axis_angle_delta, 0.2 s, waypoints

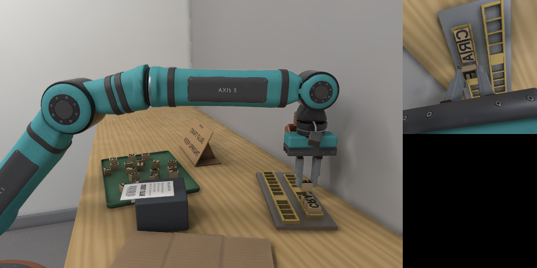R 892 -464 885, 0 0 -100, -88 47 0, 25. Base. Camera 376 -931 1191, 43 86 -27, 89 -45 -2

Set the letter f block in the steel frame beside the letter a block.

position: 0.0 0.1 -2.1; gripper: 0.0
base: 0.0 0.0 0.0
